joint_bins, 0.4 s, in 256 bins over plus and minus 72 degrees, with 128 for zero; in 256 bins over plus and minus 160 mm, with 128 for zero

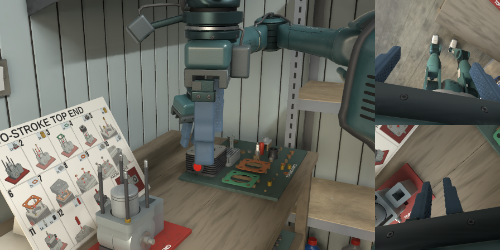R joints 98 49 -103 116 -106 90 116, 451 -235 206, 23 -24 -94, -74 -68 -1, 19. L joints 137 47 -115 119 122 -86 64, 357 178 359, 0 0 -100, 0 -100 0, 110. Torso joints 485. Base. Camera 307 642 516, 16 -94 -29, -99 -17 0

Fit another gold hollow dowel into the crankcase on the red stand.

121 167 120 152 109 115 104 51 128 128 128 128 128 128 128 255 128 128 128 128
